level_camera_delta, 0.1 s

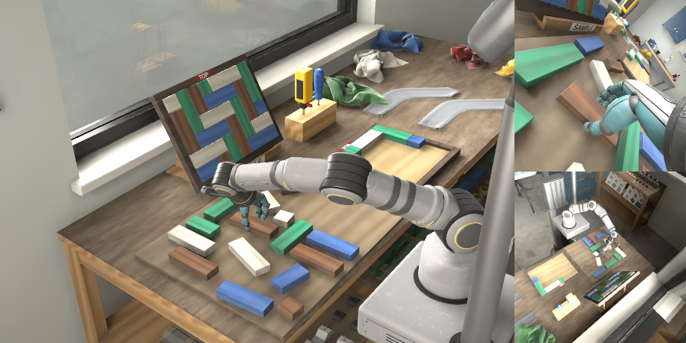R -41 929 1284, 0 100 0, 57 0 82, 40, tips 13 13 105, 18 65 105, 3 65 105. Base. Camera 959, -2 52 85, 100 3 0

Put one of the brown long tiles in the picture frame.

R500500500500500500482t500515498i500489499m500494499 B500500500
